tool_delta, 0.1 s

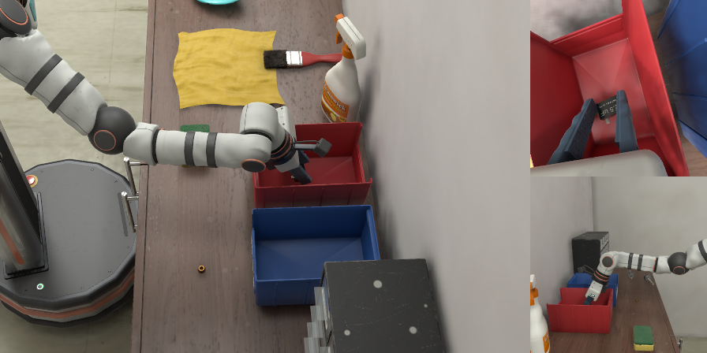R 115 1215 803, 47 88 4, 7 0 -100, 38. Camera 2091, 2 83 55, 100 -3 0

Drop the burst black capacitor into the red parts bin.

R500501501500500500490
